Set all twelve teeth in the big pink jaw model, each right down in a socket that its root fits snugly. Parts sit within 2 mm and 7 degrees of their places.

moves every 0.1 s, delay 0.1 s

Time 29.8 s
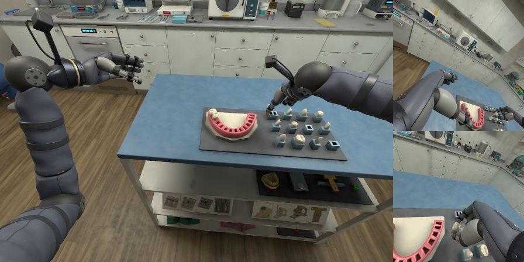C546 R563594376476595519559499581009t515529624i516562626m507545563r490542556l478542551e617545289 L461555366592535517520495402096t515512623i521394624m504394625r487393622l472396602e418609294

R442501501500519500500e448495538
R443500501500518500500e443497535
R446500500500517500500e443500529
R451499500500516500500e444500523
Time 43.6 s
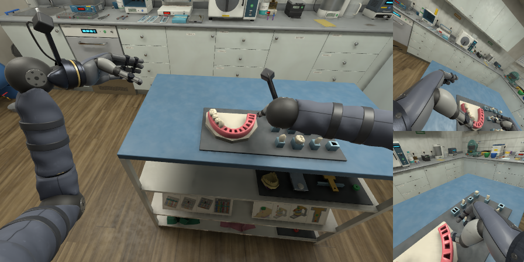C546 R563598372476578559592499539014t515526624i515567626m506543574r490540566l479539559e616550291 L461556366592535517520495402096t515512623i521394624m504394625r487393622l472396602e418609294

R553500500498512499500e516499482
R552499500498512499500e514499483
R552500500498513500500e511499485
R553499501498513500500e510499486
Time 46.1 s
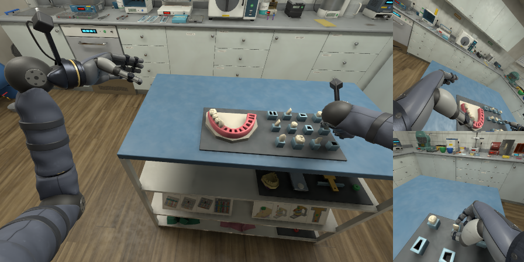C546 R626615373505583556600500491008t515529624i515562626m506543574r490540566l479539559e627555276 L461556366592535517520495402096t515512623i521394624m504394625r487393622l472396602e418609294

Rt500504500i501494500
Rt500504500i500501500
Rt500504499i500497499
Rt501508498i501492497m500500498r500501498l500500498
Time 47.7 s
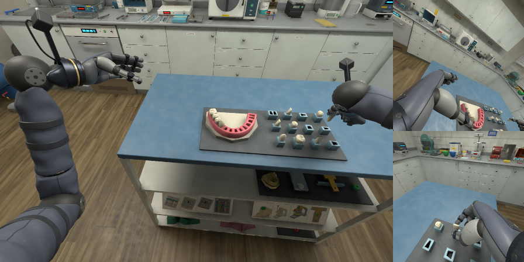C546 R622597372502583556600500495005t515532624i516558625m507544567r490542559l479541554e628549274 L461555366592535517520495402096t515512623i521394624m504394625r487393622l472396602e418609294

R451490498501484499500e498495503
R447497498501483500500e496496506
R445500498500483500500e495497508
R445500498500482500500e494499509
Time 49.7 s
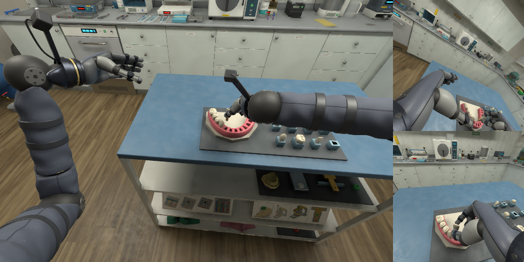C546 R529594368456583535557495582004t515532624i516558625m507544568r490542560l479541554e608546297 L461555366592535517520495402096t515512623i521394624m504394625r487393622l472396602e418608294

hold
hold
R500504500
R500510500
R500515500
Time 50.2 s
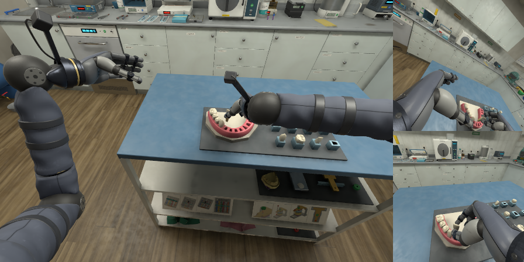C546 R529596368456583535557495582004t515532624i516558625m507544568r490542560l479541554e608547297 L461555366592535517520495402096t515512623i521394624m504394625r487393622l472396602e418609294

R500517499
R500516499
R500515500
R500514500
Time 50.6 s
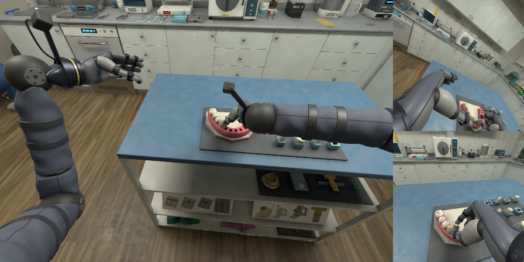C546 R529602368456583535557495582004t515532624i516558625m507544568r490542560l479541554e608550297 L461555366592535517520495402096t515512623i521394624m504394625r487393622l472396602e418609294

R500514500e498506501
R500513500e498505501
R500513500t500502500i500497499e498506501
R500510500t500501500i500499500e498506501
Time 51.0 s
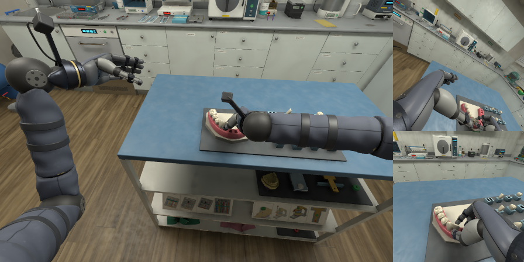C546 R529609368456583535557495582005t515532624i516558625m507544568r490542560l479541554e607554298 L461556366592535517520495402096t515512623i521394624m504394625r487393622l472396602e418609294

R500506500t500499500i500501500e500503500
Rt500498500i500502500e500501500
Rt500497500i499503500
Rt500495500i499505500
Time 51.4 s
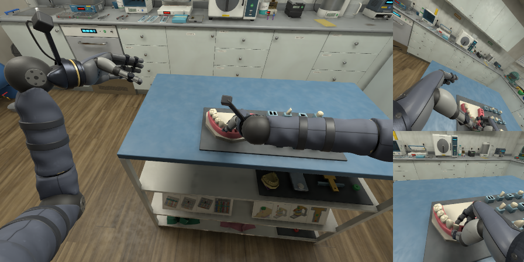C546 R529611368456583535557495582008t515529624i516560625m507544568r490542560l479541554e607555298 L461556366592535517520495402096t515512623i521394624m504394625r487393622l472396602e418609294

Rt500497500i499507500m500500502r500500502l500500502
Rm500499504
hold
R500499500m500499503r500500502l500500502
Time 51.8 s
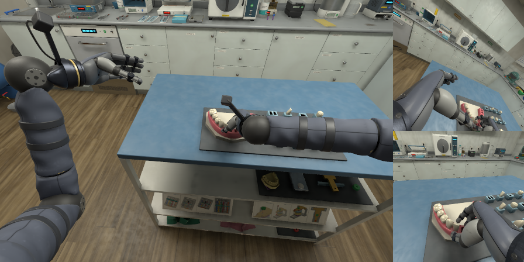C546 R529611368456583535557495582013t515526624i515566625m507543571r490542562l478541556e607555298 L461556366592535517520495402096t515512623i521394624m504394625r487393622l472396602e418609294

R500493500m500500502r500500502
R501486500r500500502
R501477500m500501502r500500502l500500501
R503472499e505483497
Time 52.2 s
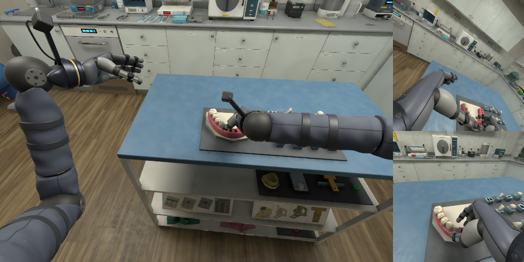C546 R529605368456583535557495582014t515526624i515567625m507543573r490541564l478541558e608553297 L461556366592535517520495402096t515512623i521394624m504394625r487393622l472396602e418609294

R511474498500498500500r500499501l500499501e511482490
R522482497500496500500r500499501
R536491495499493500500l501499501
R547496494499491500500
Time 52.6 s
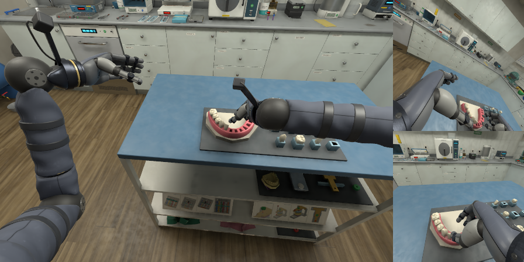C546 R538597367455583533552495585014t515526624i515567625m507544574r490540566l478540559e616548290 L461556366592535517520495402096t515512623i521394624m504394625r487393622l472396602e419609294

R553499492499491500500e538496455
R555500491499490501500e533494453
R555500492499490501500e528495454
R555500493499490500500e522497458
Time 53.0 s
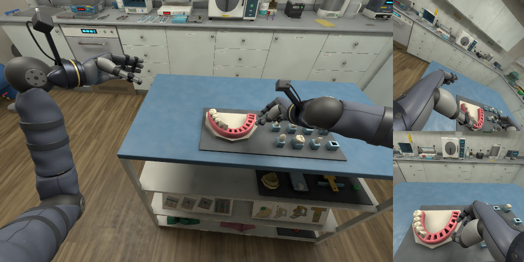C546 R557597364450583526541497591014t515526624i515567625m507544574r490540566l479539559e627546276 L461555366592535517520495402096t515512623i521394624m504394625r487393622l472396602e418608294

R555499493499490500500
R555501492499490500500
R555500492499490500500
R555500493499490500500
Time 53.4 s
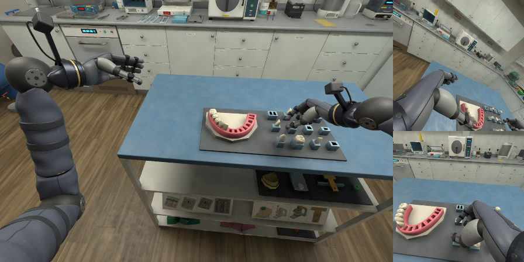C546 R584598360447583516526498596014t515526624i515567625m507544574r490540566l479539559e636546256 L461556366592535517520495402096t515512623i521394624m504394625r487393622l472396602e418609294

R554499493499490500500
R550501493499490500500
R540504493499491501500
R530508495500493501500
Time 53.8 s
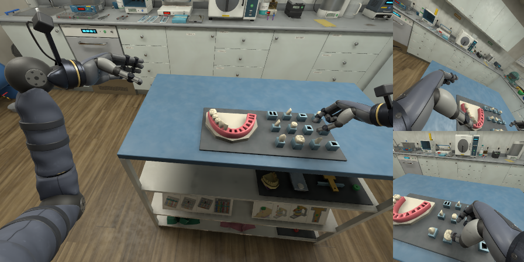C546 R605598357444583508513500599014t515526624i515567625m507544574r490540566l479539559e638549250 L461556366592535517520495402096t515512623i521394624m504394625r487393622l472396602e418609294

R517516497500496500500
R508521499
R502519500
R500512500
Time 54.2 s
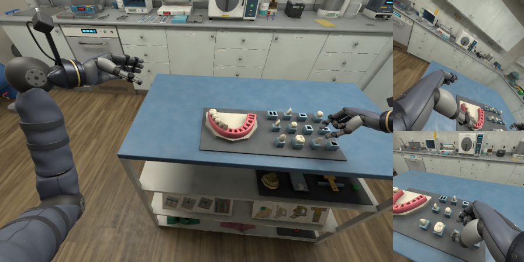C546 R610606356444583505509500600014t515526624i515567625m507544574r490540566l479539559e638552251 L461556366592535517520495402096t515512623i521394624m504394625r487393622l472396602e418609294

R500505500
hold
hold
R499501500
R499507500
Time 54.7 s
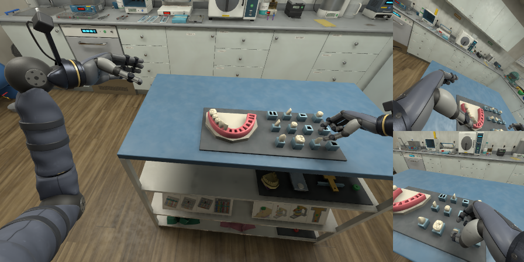C546 R610607356444583506510500600014t515526624i515567625m507544574r490540566l479539559e638552251 L461556366592535517520495402096t515512623i521394624m504394625r487393622l472396602e418609294

R499514500e500499504
R500517500e499500505
R500516501t500503500i500496500e498505504
R500514500t500504500i500495500e499506504
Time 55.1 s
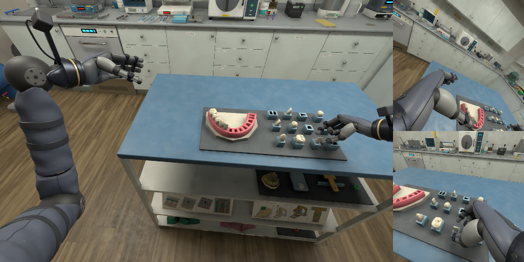C546 R610613356444583505510500600013t515527624i515567625m507544574r490540566l479539559e637553253 L461556366592535517520495402096t515512623i521394624m504394625r487393622l472396602e418609294

R500510499t500504500i500495500
R500505499t500504500i501495500
Rt500503500i501495500
Rt500503500i501495500
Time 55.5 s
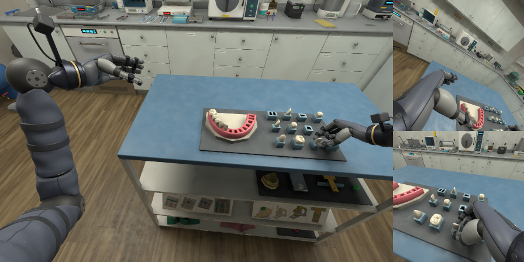C546 R610617356444583506510500600006t515531624i516561626m507544574r490540566l479539559e637554253 L461556366592535517520495402096t515512623i521394624m504394625r487393622l472396602e418609294

Rt500499500i500498499
Rt500504499i500494498m499500499r500500499
Rt500508498i501490497m500500497r500500497l500500498
Rt501510497i502489496l501500497
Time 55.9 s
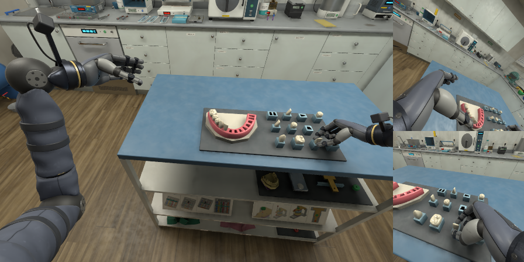C546 R610616356444583506510500600005t515533624i515561626m506544573r490540565l479539559e637554253 L461556366592535517520495402096t515512623i521394624m504394625r487393622l472396602e418609294

Ri502488496m500500497r500500497
R500499499m500500497r500500497l501501498
R500494499t500506499i501491498m500500497l500500498
R500487499t500507498i501490497m500500497r500500497l500500498
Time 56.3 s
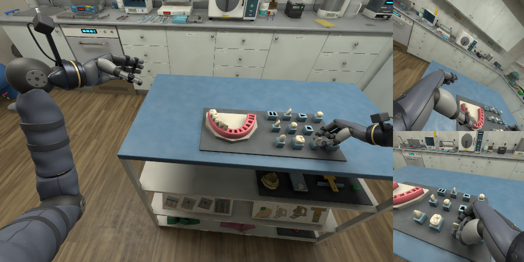C546 R609616356444583505510500600005t515533624i515561626m507544570r490540561l479540555e637554253 L461556366592535517520495402096t515512623i521394624m504394625r487393622l472396602e418609293

R500475500t501508498i502489497m500500497l500500498
R499468500m500500497r500501497l500501498
R494465501m500500497l500501498
R488466502t501509497m500500497r500501498l500501498
